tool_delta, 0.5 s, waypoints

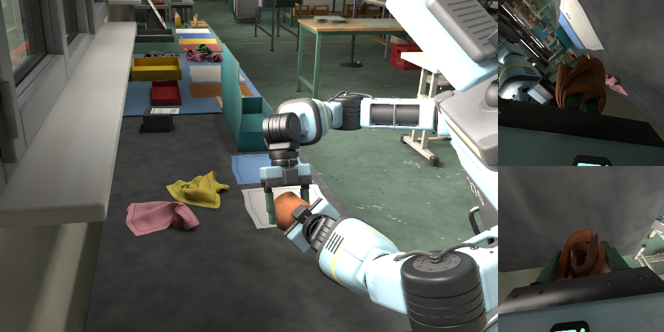R 103 577 1043, 10 92 -39, 97 1 26, 71. L 116 558 1022, -26 25 93, -70 62 -36, 5. Base. Camera 710, 1 40 92, 100 -2 0

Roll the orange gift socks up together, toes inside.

R500500500500500500490 L500500500500500500502 B500500500
